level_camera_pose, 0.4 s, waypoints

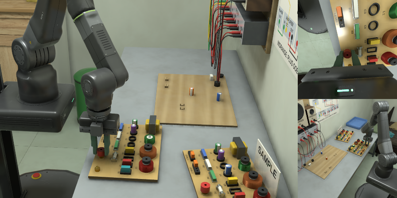R -139 696 1010, 0 100 0, 99 0 -14, 25. Base. Camera 735, 0 46 89, 100 -1 0
R465674503500600500599500486025 B500500500

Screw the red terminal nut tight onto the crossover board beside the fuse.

R465674503500600500545500411021
